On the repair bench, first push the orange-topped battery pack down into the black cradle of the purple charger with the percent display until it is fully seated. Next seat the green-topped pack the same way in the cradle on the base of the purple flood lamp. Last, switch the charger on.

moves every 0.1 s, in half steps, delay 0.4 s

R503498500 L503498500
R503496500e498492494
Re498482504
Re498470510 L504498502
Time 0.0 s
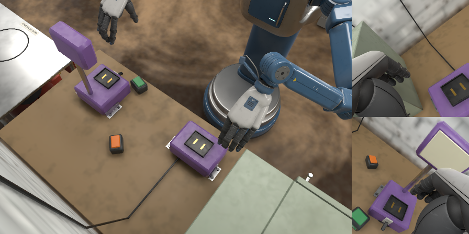C561 R443733498500600501438501422136t521485675i530648677m506649678r482650673l460647646e464725620 L556738378500600500562500578136t521516675i530352677m506351678r482350673l460353646e673733403

Re499468514
Re499470511
Re499472508
Re500472506
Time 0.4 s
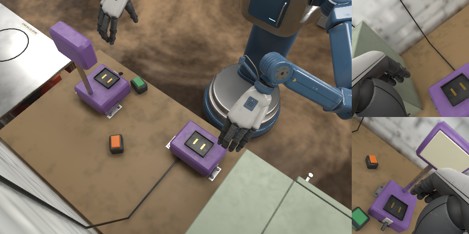C561 R443733498500600501438501422136t521485675i530648677m506649678r482650673l460647646e463721622 L555738378500600500562500578136t521516675i530352677m506351678r482350673l460353646e673733403

Re500472506
Re500472506
Re500474503
Re500476503
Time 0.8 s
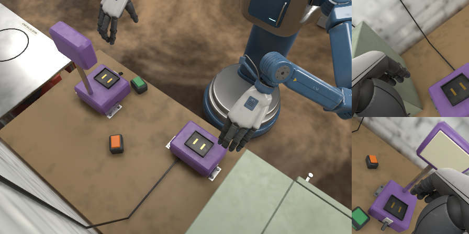C561 R442733498500600501438501422136t521485675i530648677m506649678r482650673l460647646e464714625 L556738378500600500562500578136t521516675i530352677m506351678r482350673l460353646e673733403

Re500476503
Re501476502 Le497500500
Re501476502
Re501478502
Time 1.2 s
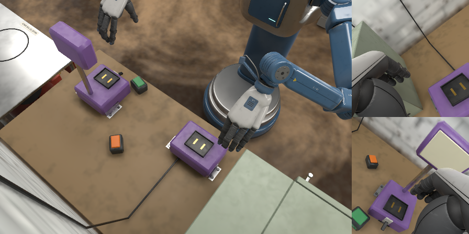C561 R442733498500600501438501422136t521485675i530648677m506649678r482650673l460647646e464708627 L556738378500600500562500578136t521516675i530352677m506351678r482350673l460353646e673732403

Re501476502
hold
Re499490496
hold
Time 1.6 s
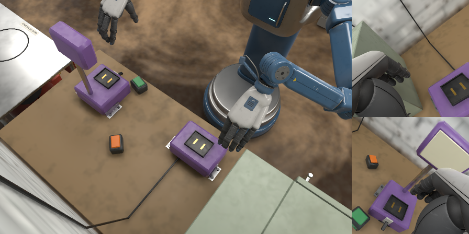C561 R442733498500600501438501422136t521485675i530648677m506649678r482650673l460647646e465703629 L556738378500600500562500578136t521516675i530352677m506351678r482350673l460353646e673732402

hold
hold
hold
R509500479498502501500t500501501i500499501m500498500r500498500l500499501 L511498501
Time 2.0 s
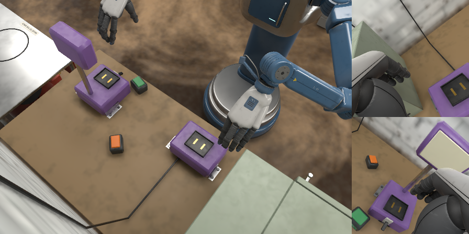C561 R443733498500600501438501422136t521485675i530648677m506649678r482650673l460647646e465700630 L556738378500600500562500578136t521516675i530352677m506351678r482350673l460353646e673732402

R515506456497506500500t500505501i500495501m500495500r500495500l500496502 L520498502
R524512430499508498500t500508501i500492501m500492500r500492500l500494503 L531498503
R527516414497512500500t500510501i500491500m500490500r500490500l500493504 L538500502
R533520399496514498500t500510500i500496498m500489500r500490500e482496398 L544498502
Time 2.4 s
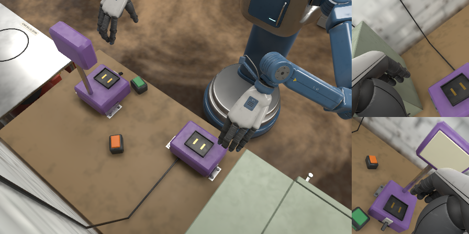C561 R443733495500600500437500422136t521486675i530647677m506648678r482648673l460646646e465700629 L557738379500600500562500578136t521516675i530352677m506351678r482350673l460353646e674732402

R535520392493518498500t500510500m500489500r500489500e485496389 L548498504
R536520388493520498500t500510500i500497499m500489500r500489500l501496502e490498386 L549496506
R536522388492520499500i500493500m500489500r500489500l501493503 L548498507
R535522387492522499500t500506500i500490500m500495500r500495500l501492503 L548498507
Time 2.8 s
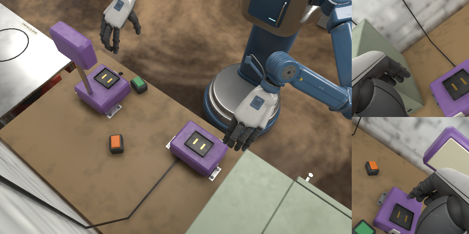C561 R448738477503600498430501429116t522498676i530635678m506635678r482636673l460639650e461700613 L564738379500600500562500578136t521516675i530352677m506351678r482350673l460353646e680733403

R534520388490524498500t500505500i500495500m500495500r500496500l500491503 L548496507
R531524388490524498500t500505500i500495500m500498500l500497501 L548498507
R525528387490524498500t500503500i500498500m500499500l500498501 L548498507
R511534389490524498500t500511500i500493500m500497500l500498501 L546496505
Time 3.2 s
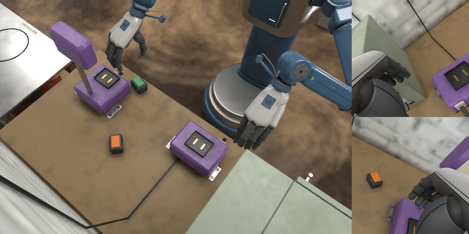C561 R454742456504600494421499439099t522506677i530628678m506624678r482625673l461632653e460700590 L572738380500600500562500578136t521516675i530352677m506351678r482350673l460353646e689734403

R495540392490524498500t500501500i500498500m500499500 L546498505
R474548399490524498500l500499500 L546500508
R457552406489522499500t500495500m500501500 L546496508
R442552416490522501500 L546496508
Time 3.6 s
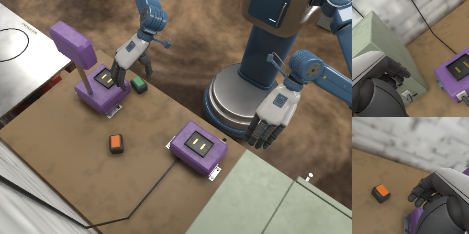C561 R459748432506599488411499454089t522512677i530623678m506622678r482623673l461627655e464702566 L582738381500600500562500578136t521516675i530352677m506351678r482350673l460353646e699733405

R435556424490522501500l499502499 L546498508
R431560428490522501500l499502499 L545496507
R430564433490520501500 L543496508
R439566444491516502500l500502499 L541498508
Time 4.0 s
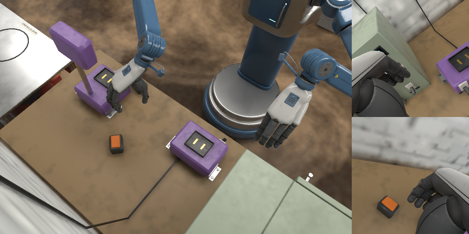C561 R452759410506598482405500468089t522511677i530622678m506622678r482623673l462622656e471707546 L592738382500600500562500578136t521516675i530352677m506351678r482350673l460353646e709733407

R453564456491514502500l500502499 L535498507
R469558476 L526496506
R481546490495506504500l499505499 L521496506
R492526499 L511496507
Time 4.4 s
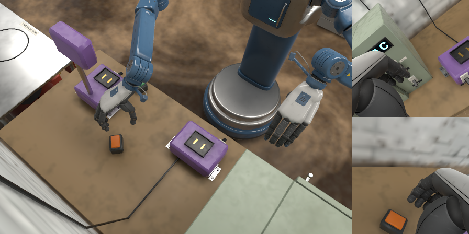C561 R438773395506597478402502481089t522511677i530622678m506622678r482623673l462618657e481713529 L601738383500600500562500578136t521516675i530352677m506351678r482350673l460353646e719731410

Rl499505499 L504496505
R500496506l499506498
Rl499506498
Rl499504499
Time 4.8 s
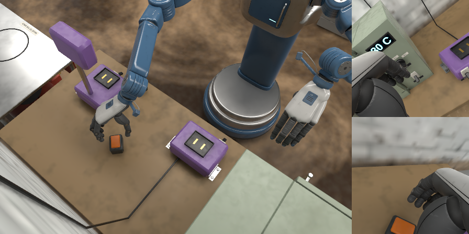C561 R434783390504597475401501485090t522511677i530622678m506622678r482623673l462621657e486718523 L606738384500600500562500578136t521516675i530352677m506351678r482350673l460353646e724730412

Rl499502499
R500496506l499503499 L501496504
R500494506 L500494506
L500494506
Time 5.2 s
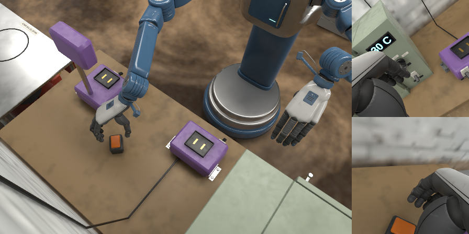C561 R434783391504597475401500485090t522511677i530622678m506622678r482623673l462623656e486718523 L606738384500600500562500578136t521516675i530352677m506351678r482350673l460353646e724730412

R500496506
hold
hold
R500514506t500503500i500497500m500497500r500497500l500497500
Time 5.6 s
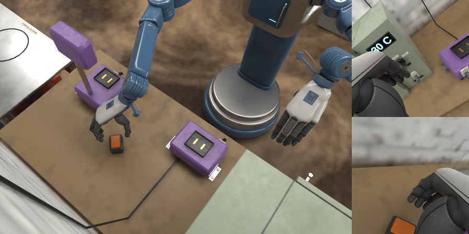C561 R434782391504597475401500485090t522511677i530622678m506622678r482623673l461626655e486718523 L606738384500600500562500578136t521516675i530352677m506351678r482350673l460353646e724730412

R498534507t500505500i500495500m500495500r500495500l500495500
R498558510t500501500i500499500m500499500r500495500l500495500
R498566507t500509500i500496500m500498500r500494500l500495500
R500566506t500501500i500499500r500499500l500499500
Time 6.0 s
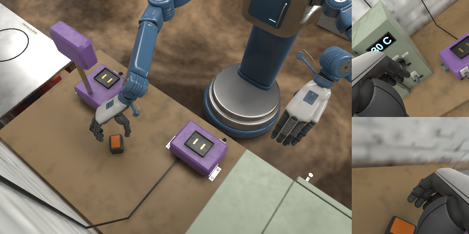C561 R434785391504597475401500485087t522512677i530620678m506621678r482622673l461624655e486719524 L606738384500600500562500578136t521516675i530352677m506351678r482350673l460353646e724730412

R501552504t500504500i500495500m500494500r500497500l500498500
R502536506t500504500i500495500m500492500r500495500l500496500
R501522504t500504500m500495500r500495500l500496500
R501510504t500504500i500495500m500495500r500495500l500496500
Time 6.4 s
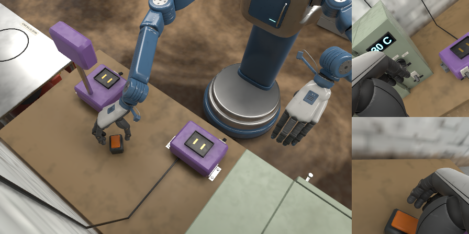C561 R433798392504597475401500485078t522518677i529617678m506618678r482617673l461619655e487725523 L606738384500600500562500578136t521516675i530352677m506351678r482350673l460353646e724730412

Rt500504500i500495500m500496500r500496500l500496500
Ri500495500l500496500
Rt499504500i500495500m499500500r500496500l500496500
Rt499504500i500495500m500501500r500495500l500496500
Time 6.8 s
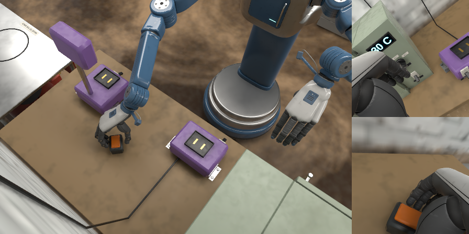C561 R433803392504597475401500485067t522522677i529611678m506610678r482611673l461614655e488728523 L606738384500600500562500578136t521516675i530352677m506351678r482350673l460353646e724730412

Rt500504500i500501500r500495500l500496500
Rt500504500i500502500r500495500l500496500
Rt501509498i500494499m500497499r500499500l500497500
Rt502523496i500486498m500493499r500497499
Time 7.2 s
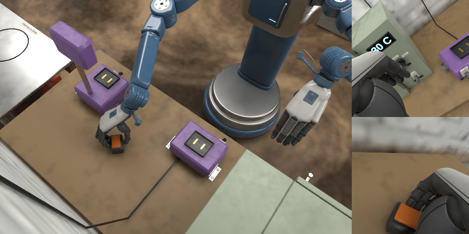C561 R433803392504597475401500485060t521526677i529606678m505609678r483606673l461609655e488728523 L606738384500600500562500578136t521516675i530352677m506351678r482350673l460353646e724730412

Rt503535491i500480496m500490498r500495499
Rt502535491i500480496m500492498r500494499
Rt502536490i499477496m500491498l500498500
Ri499477495l500497500
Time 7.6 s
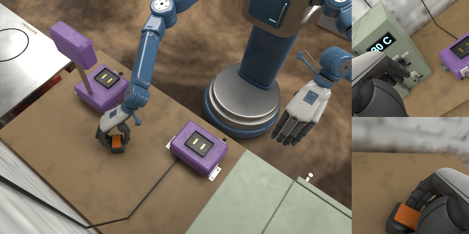C561 R433803392504597475401500485056t522529676i530606678m506607677r482605673l461605655e488728523 L606738384500600500562500578136t521516675i530352677m506351678r482350673l460353646e724730412

Rr501494499
Rt502536490
hold
R500494503
R503476503
R507454502500498500500
R518428503500494500500
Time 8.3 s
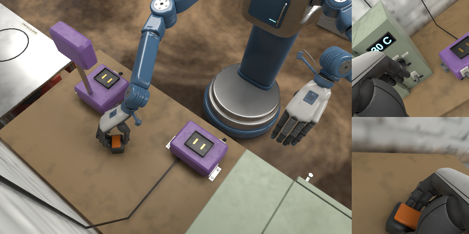C561 R433803392504597475401500485054t522530677i529605678m506605677r482604673l461602655e488728523 L606738384500600500562500578136t521516675i530352677m506351678r482350673l460353646e724730412

R535412502500488500500
R562410500500482500500
R590420495502476499500
R609440492502470499500e491486511
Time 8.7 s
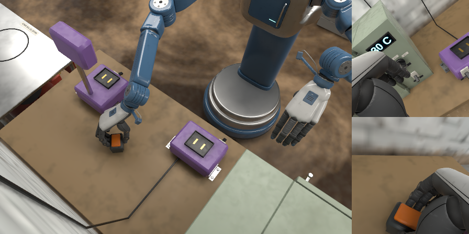C561 R435796392504597475401500484054t522530677i529605678m506605677r482604673l461602655e486724525 L605738384500600500562500578136t521516675i530352677m506351678r482350673l460353646e724730412

R619458491500468497500e494496508
R621472492500466497500e498504504
R624474489500464497500e502498499
R626476491500462497500e505500490
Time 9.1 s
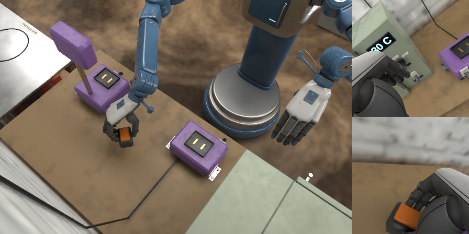C561 R455779390507597476406499466054t522530677i529605678m506605677r482604673l461602655e481718530 L606738384500600500562500578136t521516675i530352677m506351678r482350673l460353646e724730412

R626476491500464497500
R626476491500466497500
R626478491502466499500
R627480492502468499500t501536490
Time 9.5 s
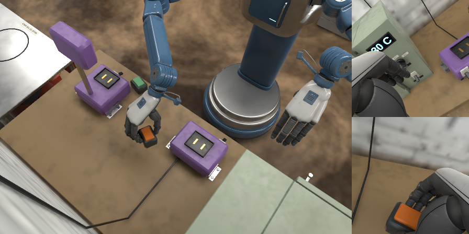C561 R477775389513597478416499446054t522530677i529605678m506605677r482604673l461602655e479717532 L606738384500600500562500578136t521516675i530352677m506351678r482350673l460353646e724729412

R626484491500470497500
R611490492500476497500
R595496495499482498500
R571500497499490498500
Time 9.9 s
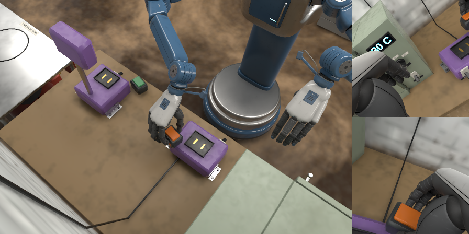C561 R504771387517597482430499428054t522530677i529605678m506605677r482604673l461602655e482716529 L606738384500600500562500578136t521516675i530352677m506351678r482350673l460353646e724729412

R550504500500494497500
R527502501
hold
hold
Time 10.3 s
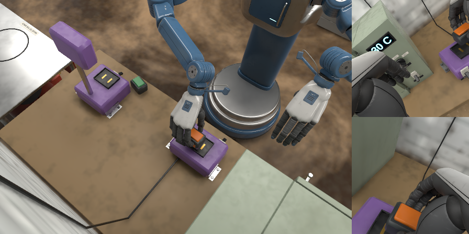C561 R524771385520597485440499420054t522530677i529605678m506605677r482604673l461602655e485716524 L606738384500600500562500578136t521516675i530352677m506351678r482350673l460353646e724729412

hold
R497502503
R493516501
R491528502
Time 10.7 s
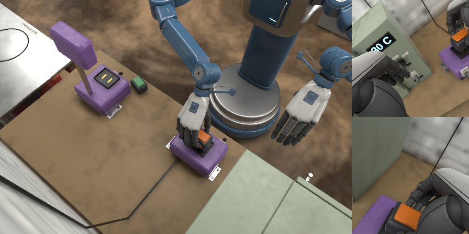C561 R527772385521597485441500419054t522530677i529605678m506605677r482604673l461602655e486716523 L606738384500600500562500578136t521516675i530352677m506351678r482350673l460353646e724729412

R494536502
R498532504498502501500
R501524504
R501516504
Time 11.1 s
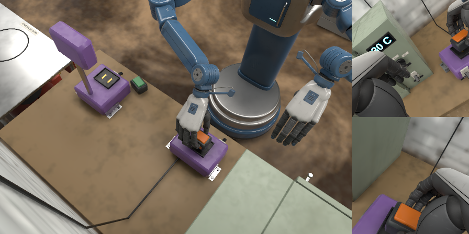C561 R526775384521597486442501419054t522530677i529605678m506605677r482604673l461602655e486718523 L606738384500600500562500578136t521516675i530352677m506351678r482350673l460353646e724729412

Rt500536490
hold
hold
hold
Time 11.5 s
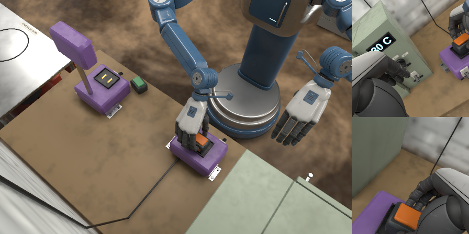C561 R526779384521597484441499419054t522530676i529605678m506605677r482604673l461602655e486720523 L606737384500600500562500578136t521516675i530352677m506351678r482350673l460353646e724729412

hold
R501512504t500528493i500483497m501493498r500496499
R501508504t500509498i500494499m500498499r500499500
R501506504t500499500i500501500m500501500r500501500
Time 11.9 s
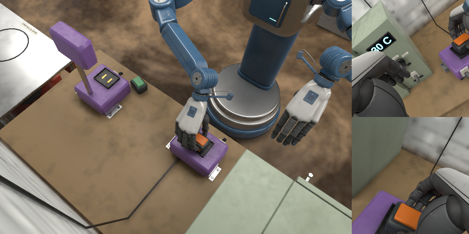C561 R526779384521597484441499419054t522530676i530605678m506605677r482604673l461602655e486721523 L606738384500600500562500578136t521516675i530352677m506351678r482350673l460353646e724729412

R501504504l500501500
Ri500501500m500501500r500501500l500502500
R501500504t500501500i500501500m500501500r500501500
Rt500498500i500503500m500503500r500503500l500504500
Rt500492500i500507500m500507500r500507500l500509500
Rt500488500i500510500m500510501r500510500l501511500
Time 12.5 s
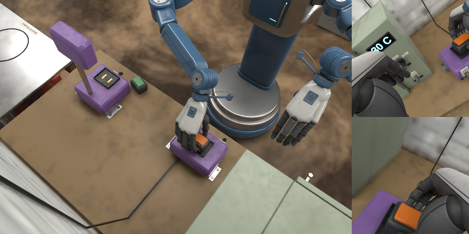C561 R526780384520597485441500419058t522527677i530607678m506606677r482605673l461603655e486721523 L606738384500600500562500578136t521516675i530352677m506351678r482350673l460353646e724729412

Rt499489500i500510500m500511501r500511500l500513500
Ri500505500m500506500l500510500
Rt500498500i500501500m500502500
Rm500499500
